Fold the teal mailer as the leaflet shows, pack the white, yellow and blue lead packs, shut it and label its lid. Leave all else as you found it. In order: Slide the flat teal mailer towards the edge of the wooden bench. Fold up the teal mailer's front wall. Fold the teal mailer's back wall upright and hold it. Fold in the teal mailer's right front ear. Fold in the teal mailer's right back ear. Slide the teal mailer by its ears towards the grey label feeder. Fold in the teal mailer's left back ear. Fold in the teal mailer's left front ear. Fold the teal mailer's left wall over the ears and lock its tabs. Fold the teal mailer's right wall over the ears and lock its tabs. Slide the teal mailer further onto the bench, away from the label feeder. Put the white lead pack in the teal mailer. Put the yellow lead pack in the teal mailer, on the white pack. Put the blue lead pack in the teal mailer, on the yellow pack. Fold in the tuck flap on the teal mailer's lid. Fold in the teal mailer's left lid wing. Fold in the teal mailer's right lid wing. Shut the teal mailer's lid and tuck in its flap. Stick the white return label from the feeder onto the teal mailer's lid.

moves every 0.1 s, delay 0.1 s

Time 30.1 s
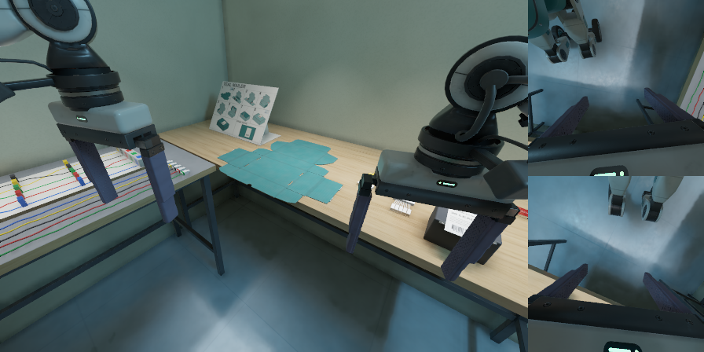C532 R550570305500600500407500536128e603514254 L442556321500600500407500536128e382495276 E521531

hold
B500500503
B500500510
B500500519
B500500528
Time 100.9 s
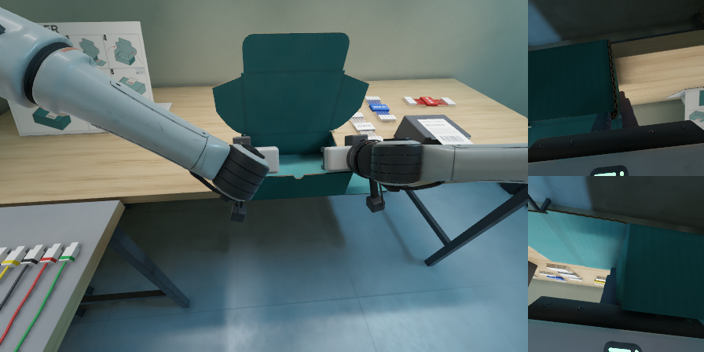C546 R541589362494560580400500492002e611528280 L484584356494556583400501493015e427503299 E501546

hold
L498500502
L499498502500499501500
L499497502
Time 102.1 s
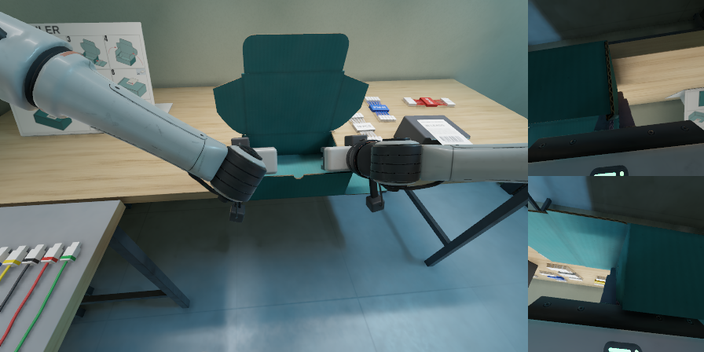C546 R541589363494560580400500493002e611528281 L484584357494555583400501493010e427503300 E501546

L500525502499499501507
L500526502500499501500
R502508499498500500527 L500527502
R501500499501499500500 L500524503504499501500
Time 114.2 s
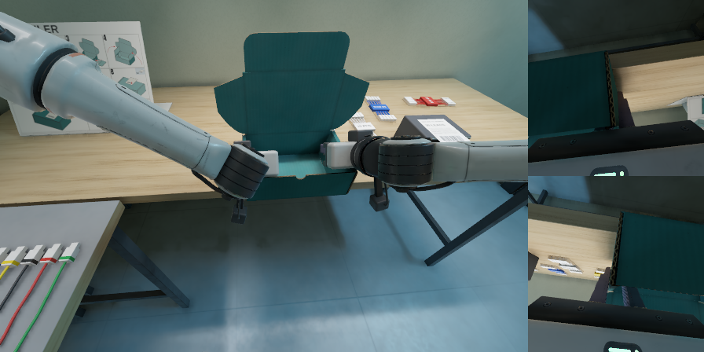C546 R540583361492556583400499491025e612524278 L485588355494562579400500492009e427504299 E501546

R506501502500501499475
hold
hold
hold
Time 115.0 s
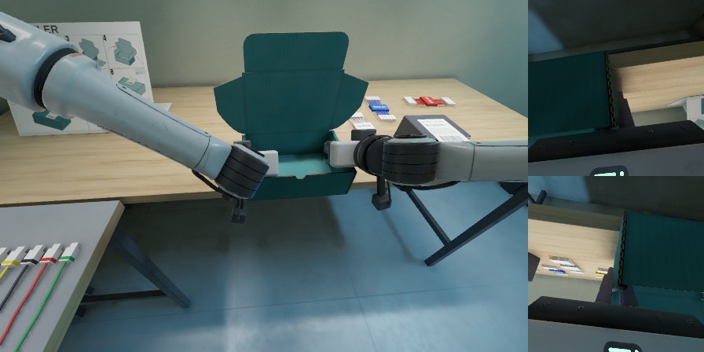C546 R541583362492556583400498492009e613525277 L484589355494562579400500492009e427504299 E501546

hold
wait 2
R500499501
hold
R500499500
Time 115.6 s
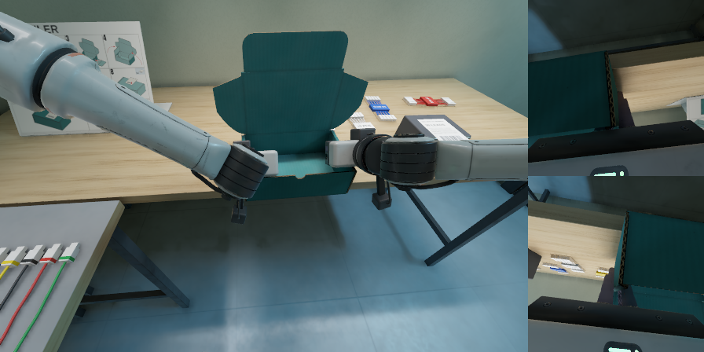C546 R541583362493556583400500492008e612524278 L484588355494562579400501492009e427504299 E501546

R500499500
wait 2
R500506501499500500507 L500504499500501501507
R500512501
R500515501
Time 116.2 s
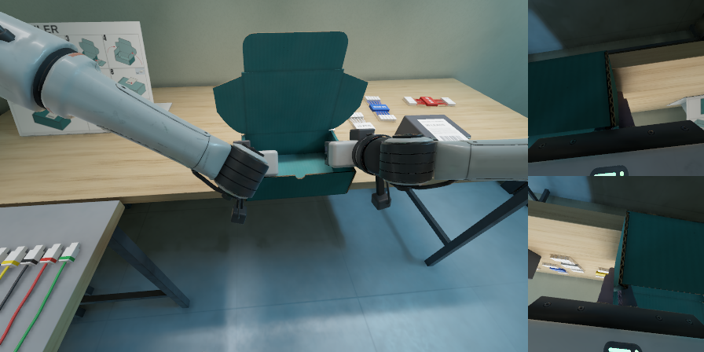C546 R541583362493556583400500492008e612524278 L484589356493562579400500491009e427504299 E501546

R500520501499501500500
R501523501500501500507
R501524502501501501500
R501522501502501501500
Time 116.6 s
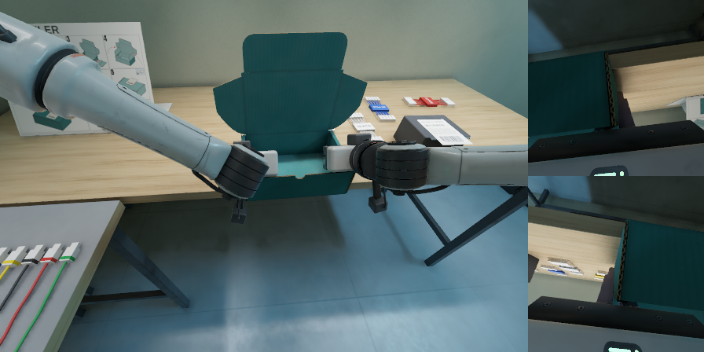C546 R541586362493555583400500491010e612526279 L484589356493562579400500491009e427504300 E501546

R501522501503501500500
R501522501
hold
hold
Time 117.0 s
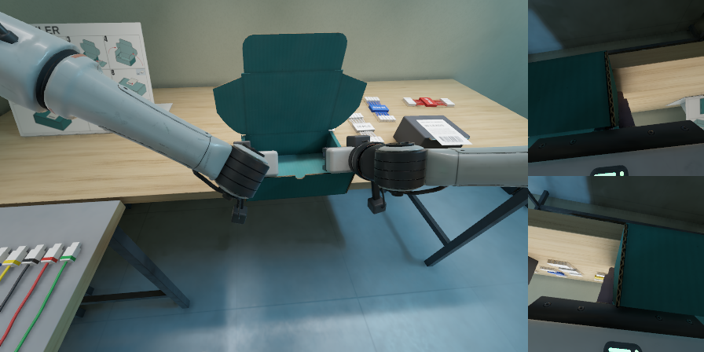C546 R541587363493556582400500491009e612527280 L484589356493562579400500491009e427504300 E501546

hold
R501517500501501500500
R501513499498501500500
R501510498496501500500
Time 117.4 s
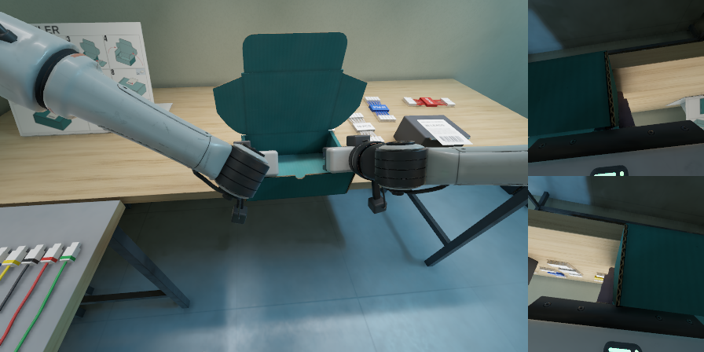C546 R541588362493558581400500491010e612526279 L484589356493562578400500491009e427504300 E501546

R501507498496501500500e497495502
R500505498
hold
R500504499498501500500
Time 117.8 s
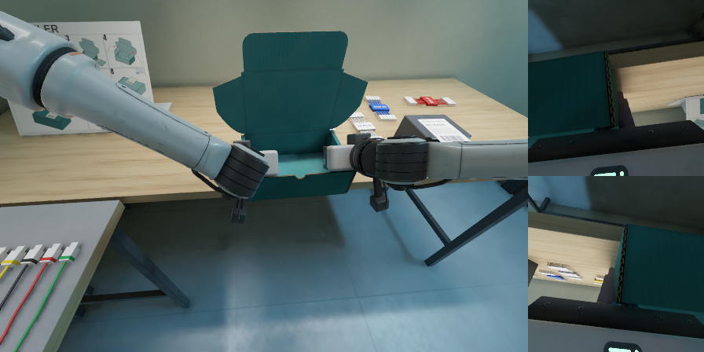C546 R541588361493560579400500491009e611524279 L484588355493562578400500492009e427504299 E501546

L500504499500501500500
R500504499
R499504500 L499504501
R490504506 L490504507
R480504514 L480504515
R475504518 L476504518500501500500
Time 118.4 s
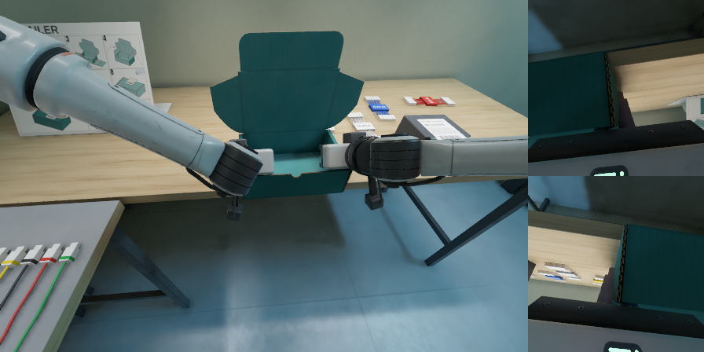C546 R538588363493561579400500492009e610524281 L481588358494562579400500492009e425504299 E501546

R475504518499501500500 L476504518
R475504518 L476504518
R475504518 L476504518e474512497
R475504518 L476504518500501500500e473513496
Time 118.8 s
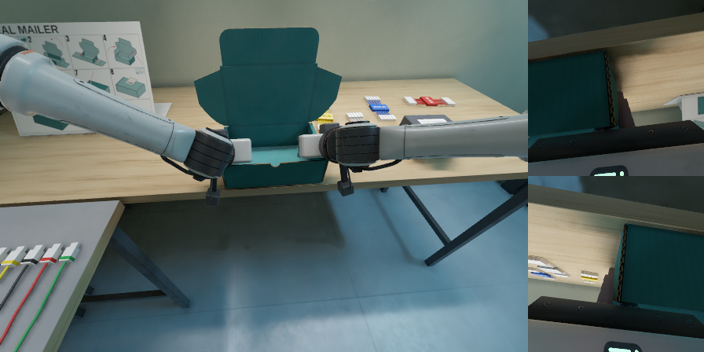C546 R528588371494561579400500493009e599524289 L470588366494562579400500493009e416504297 E501546

R477504516499501500523 L477504517500501500523e480508495
R486504510 L486504510e489504497
R495504504
R499504501
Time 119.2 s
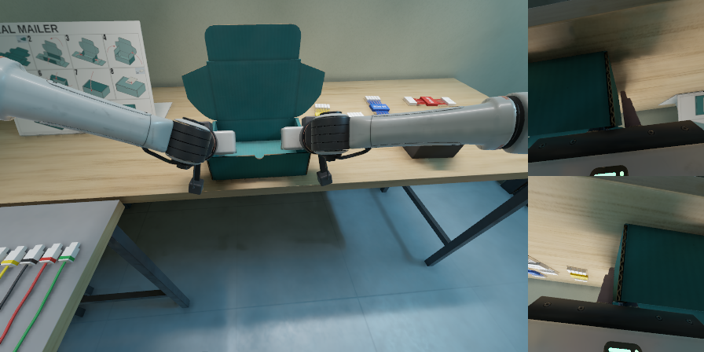C546 R520588377495561579400500493009e590525295 L463588372495562578400500493032e407507295 E501546

hold
hold
hold
hold
hold
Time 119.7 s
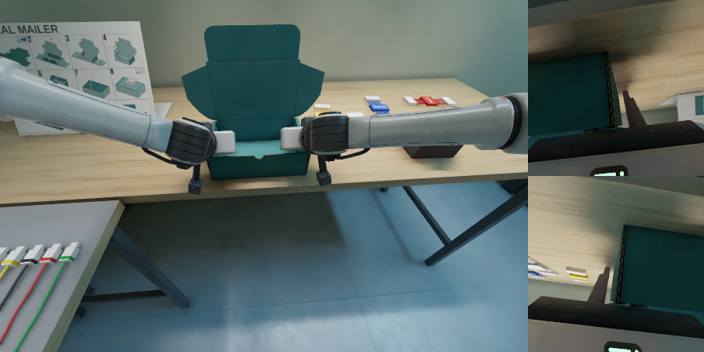C546 R520589376494562578400500493032e590525295 L463589372495562578400500493032e407507295 E501546

hold
R500500501 L500502500
R500496500e499493500 L500497500e500496501
R500489500e499486500 L500490500e500489501
R500482500e500482500 L500483500e500483501
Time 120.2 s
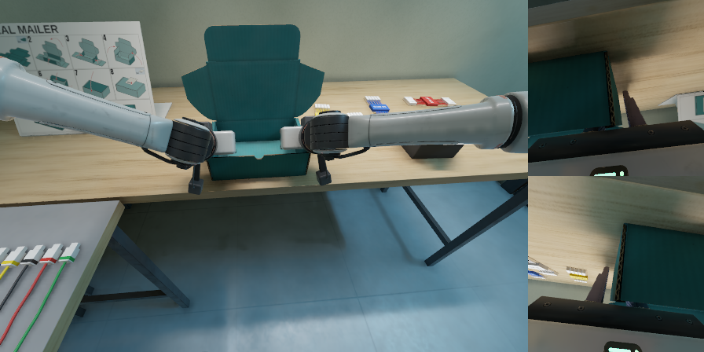C546 R520589376495562578400500494032e589524295 L463589371495562578400500493032e407507295 E501546

R500478500e500479500 L500478499e500479500
R500473500e501476499 L500473500e499476499
R500474500e501476499 L500474500e500476499
R500478500e500478500 L500478500e500478500
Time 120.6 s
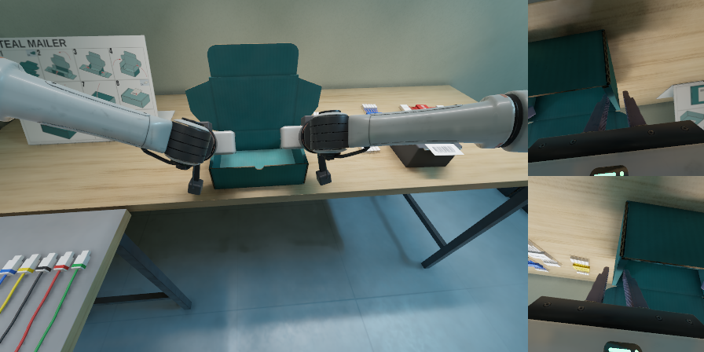C546 R520588376495562578400500494032e589524295 L463588371495562579400500494032e407507295 E501546

R500481500e500479500 L500481500e501480501
R500479500e500478500 L500479500e500479500
R500479500e500479500 L500479500e500479500
R500479500e500479500 L500479500e500479500
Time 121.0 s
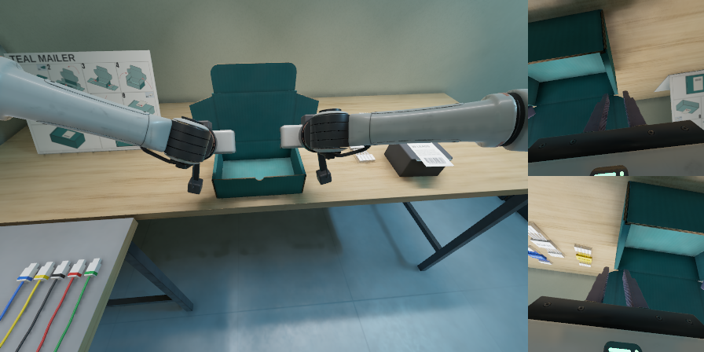C546 R520587376495562578400500494032e589524295 L463588371495562579400500494032e407507295 E501546

R500480500e500479500 L500480500e500479500
R500480500e500479500 L500480500e500480500
R500480500e500480500 L500480500e500480500
R500481500e500481500 L500481500e501481501
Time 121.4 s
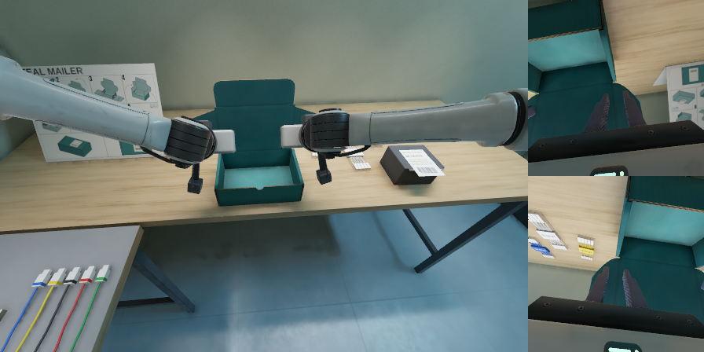C546 R520587376495562578400500494032e589523295 L463588371495562579400500494032e407507295 E501546

R500482500e500481500 L500482500e501481501
R500485500e500483500 L500485500e501483502
R500490500e500488501 L500490500e501488502
Re500494500
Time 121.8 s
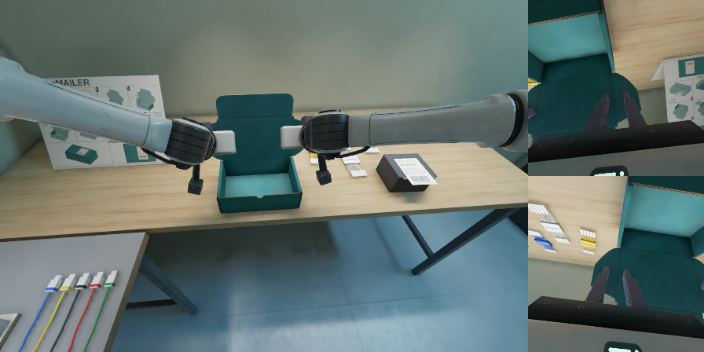C546 R520588376495562578400500494032e589524295 L463589371495562579400500494032e407508295 E501546

hold
hold
hold
hold
